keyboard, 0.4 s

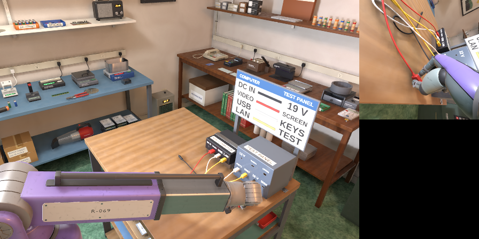R 266 808 724, 35 93 10, -25 -1 97, 0, tips 19 41 122, 16 64 122, 7 33 70, -8 28 65, -17 30 56. Base. Camera 825, 1 50 86, 100 -2 0

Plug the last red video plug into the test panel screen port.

> thumb 0 -5 0 index -1 5 0 ring 1 0 -1
